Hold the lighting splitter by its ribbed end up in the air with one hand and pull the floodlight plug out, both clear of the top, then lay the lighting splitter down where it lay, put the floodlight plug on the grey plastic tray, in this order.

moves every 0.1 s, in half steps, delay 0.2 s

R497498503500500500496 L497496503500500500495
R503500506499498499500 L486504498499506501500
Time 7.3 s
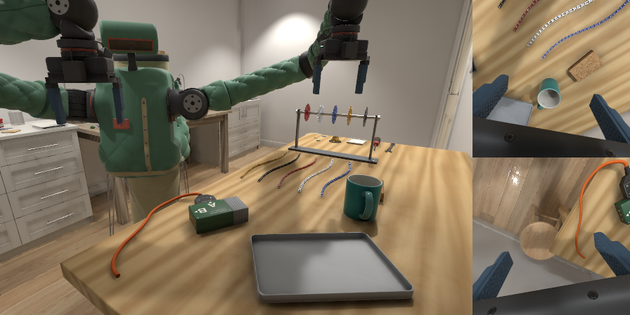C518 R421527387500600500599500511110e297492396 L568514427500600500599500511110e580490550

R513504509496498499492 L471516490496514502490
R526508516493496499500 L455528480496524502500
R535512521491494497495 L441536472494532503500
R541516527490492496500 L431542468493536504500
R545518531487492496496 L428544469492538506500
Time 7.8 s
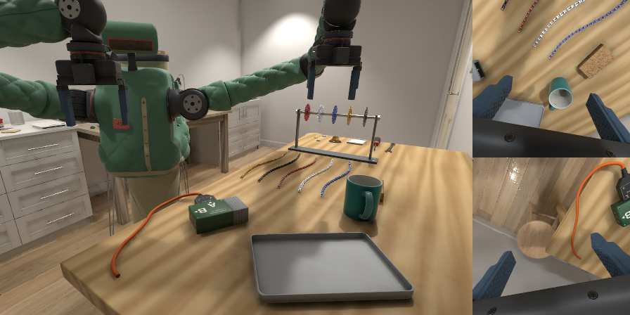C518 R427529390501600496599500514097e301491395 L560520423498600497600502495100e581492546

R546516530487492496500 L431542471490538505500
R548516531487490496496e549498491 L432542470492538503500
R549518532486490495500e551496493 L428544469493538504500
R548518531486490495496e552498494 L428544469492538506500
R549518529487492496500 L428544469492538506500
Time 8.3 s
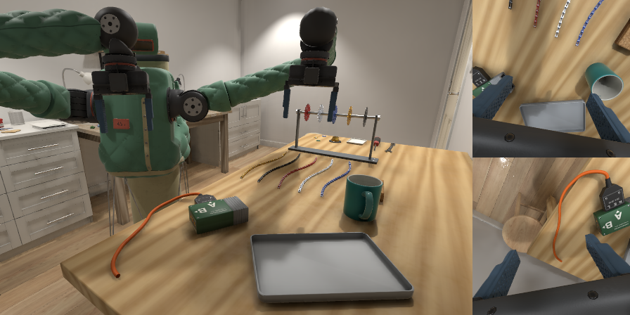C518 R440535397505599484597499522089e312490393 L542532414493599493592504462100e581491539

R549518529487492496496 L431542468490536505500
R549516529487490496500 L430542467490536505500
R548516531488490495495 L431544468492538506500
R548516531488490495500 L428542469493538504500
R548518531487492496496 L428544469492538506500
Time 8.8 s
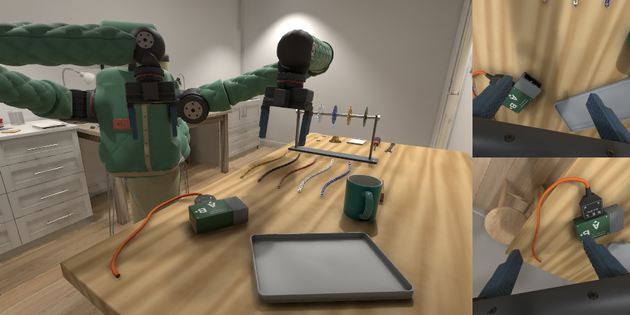C518 R453540405510596474595499530076e324489392 L524545405486598490574504433100e579486528

R548518531487492496500 L428544469490538505500
R551518531486490495496 L431548468490536505500
R546516530487490496500 L435562473493532504500
R541512527490492496500 L444578478494526503500
R532510522491494497500 L460580484496516502500
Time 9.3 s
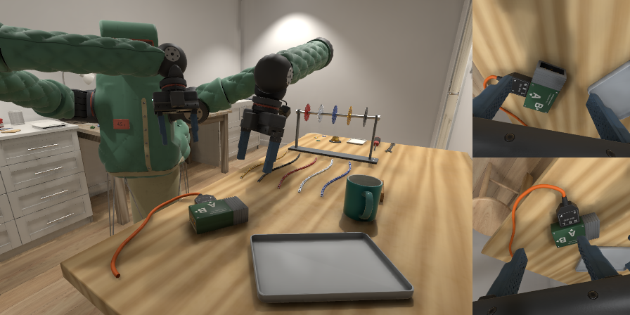C518 R466546412515592464592500538068e339488393 L507559397479597490548501412100e575481513

R523506516493496496500 L477566492496506502500
R513502512 L489542498499502501500
hold
hold
L499496501
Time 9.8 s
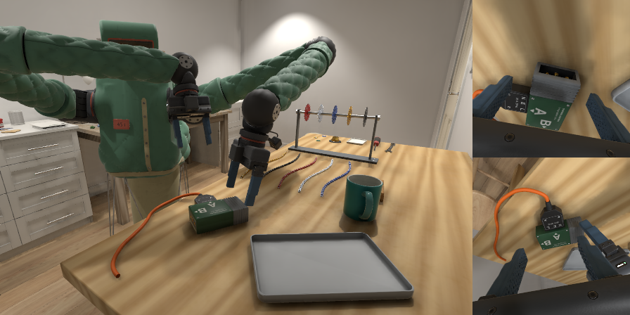C518 R472548416518590460591500541068e345488393 L501574394477597490541500409100e574482504

hold
hold
R497496503 L497494503
R497494503
hold
hold
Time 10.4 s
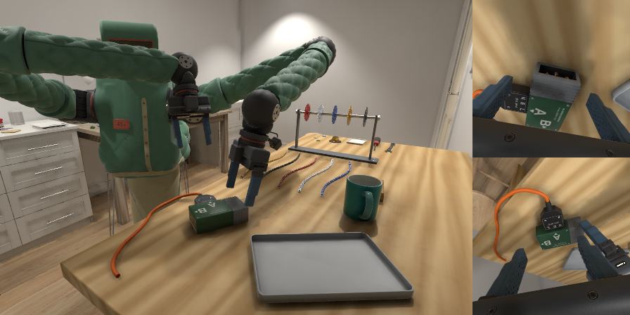C518 R472547416518590460591500541068e345488393 L501574394477597490541500409100e574482504

hold
L496512493499500501495
L492526488497498500490
L490534488
L487536493
L489536498500500500500
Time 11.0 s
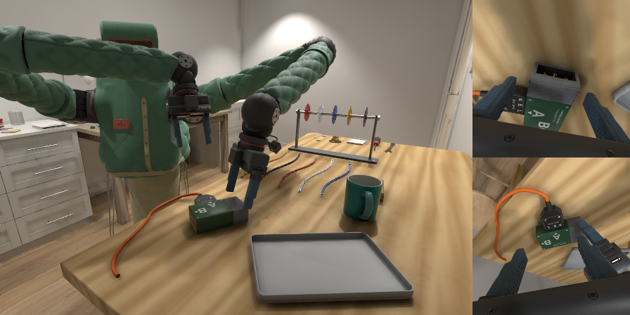C518 R472547416518590460591500541068e345488393 L500578392476597488542499409090e573482501

L490532499
L494516500
L496504502
hold
L499496501500500500460
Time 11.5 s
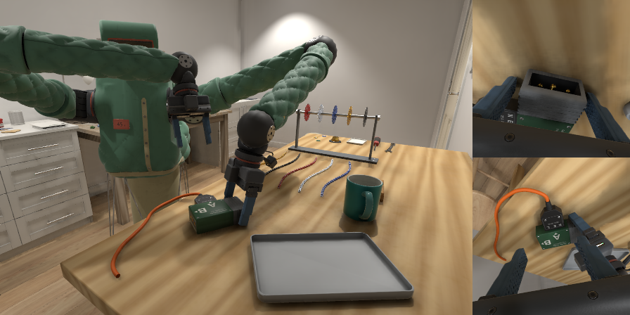C518 R472547415518590460591500541068e345488393 L498586391476597489542500409090e572483497

L499496501500500500460
L499496501500500500460
L499496501500500500460
L499496501500500500490
L497496503500500500490
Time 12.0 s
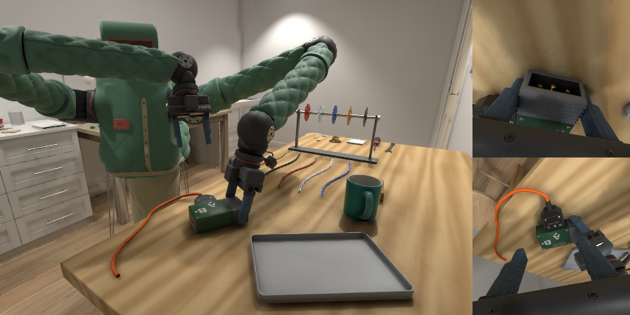C518 R472547415518590460591500541068e345488393 L498586391476596489542500409070e572483497

L497496503500500500490
hold
L499496501
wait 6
L497494503
hold
hold
hold
hold
L497478503
L497462503
L497444500
L497432500
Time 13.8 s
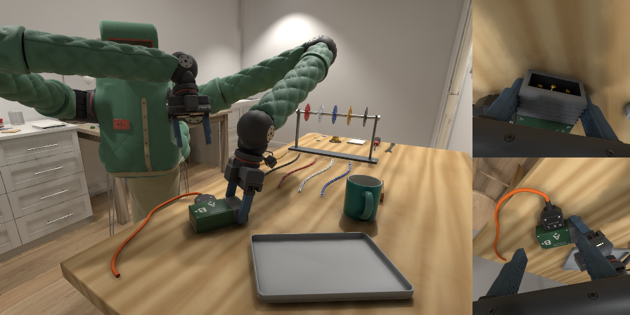C518 R472547415518590460591500541068e345488393 L498584391477597489542500409070e572482498

L499424501
L497430503
L497444503
L499460501
L499476501
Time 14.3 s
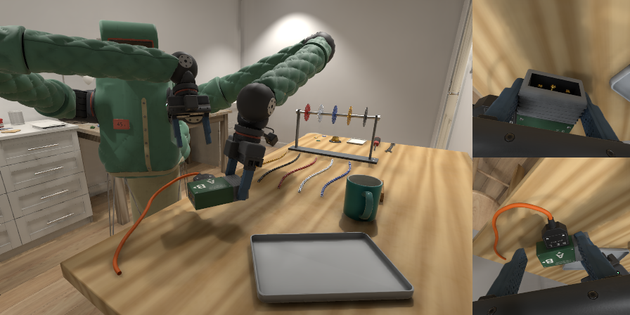C518 R472547416518590460591500541068e345488393 L498568391477597489542500409070e572478503

hold
hold
hold
R507506484500500500497
R517516464e511518494
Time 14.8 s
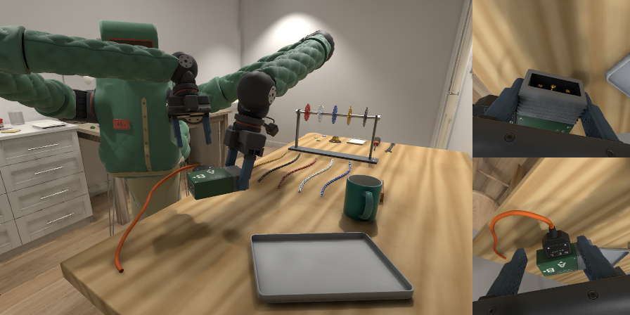C518 R472547415518590460591500541068e345488393 L498564391477597489542500409070e572477503

R527528448
R529532442499498499500 L499494501500500503500
R524540451 L497494503
R516538465
R509534478
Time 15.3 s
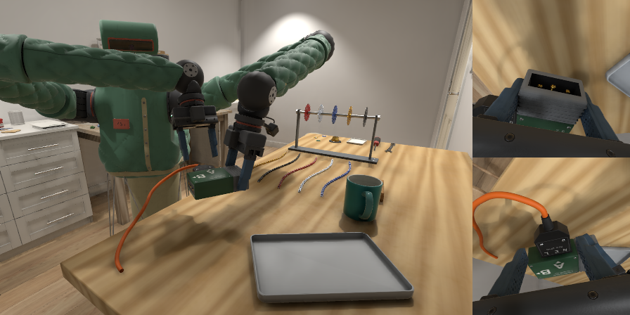C518 R479555403518590461591500542065e347493392 L498564391476597489542500409070e572477503

R507528487
R503516494
hold
hold
R499496501500500500460
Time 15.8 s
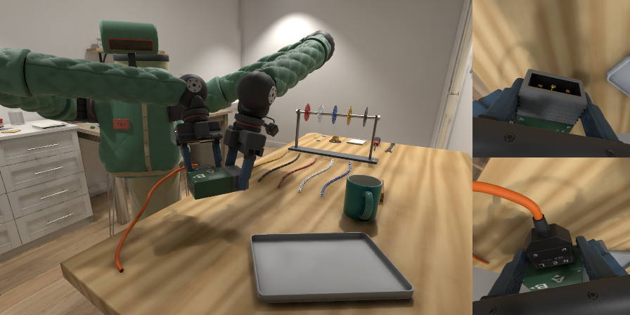C518 R480562399519590460591500542065e349497391 L498564391476597489542500409070e572477503

R499496501500500500460
R499496501500500500460
R497496503500500500460
R497496503500500500490
R497496503500500500490
R499496501500500500490
hold
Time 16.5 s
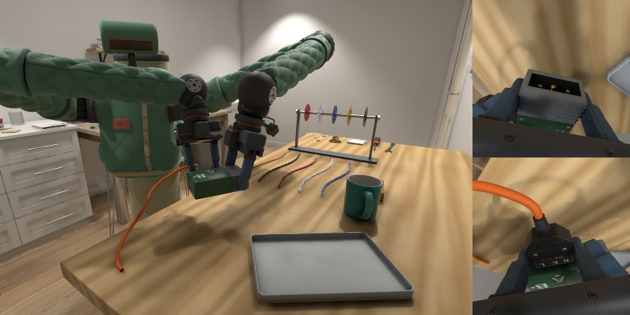C518 R481562399518590460591500542053e349497391 L498564391476597489542500409070e572477504

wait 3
R492498506503492500500 L500494497497494500500
R490498510503488500500 L501494493497490500500
R493496513503502500500 L503494491497492500500
R498496517504514501500
R496496516503502503500
R491496513501486501500
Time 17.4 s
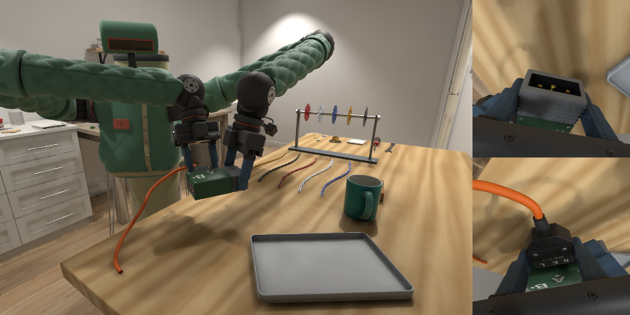C518 R480562399519590461591499542053e349497391 L498564391477597489542500409070e572477503

R492496514503496500500 L503492491
R495496517504514501500
R495496517504504501500
R492496514504486501500
R492496514504496501500
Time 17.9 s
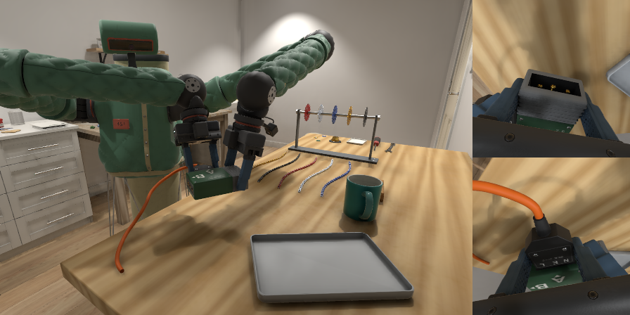C518 R480562399518590460592500540053e348497391 L498564391476597489542500409070e572477503

R496496519503512500500
R494496519501502501500
R491496516503486503500
R491496516504496501500
R496496519504512501500
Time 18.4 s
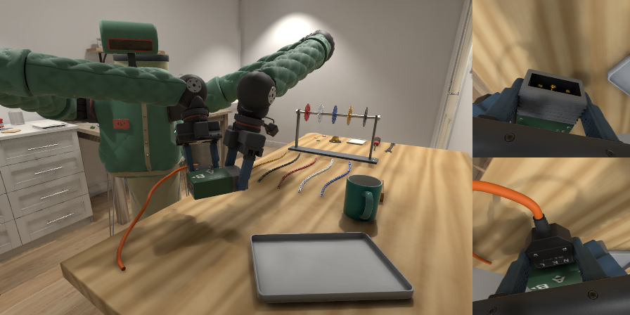C518 R480562400519590460590500543053e347498390 L498564391476596489542500409070e572477503

R495496520504504501500
R491496516504486501500
R491496516504496501500 L504492490
R495496520504514501500
R495496520501502501500
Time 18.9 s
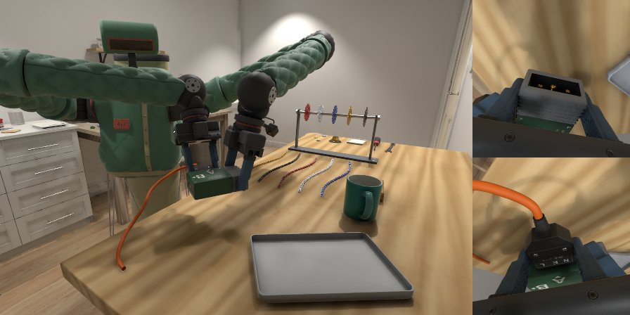C518 R479562400520590461589500545053e347498390 L498564391476597489543500410070e572477503

R493496513501484501500 L504494496
R493496510503496500500
R499496507503516500500 L497492500
R503496506500518500500
R502496504
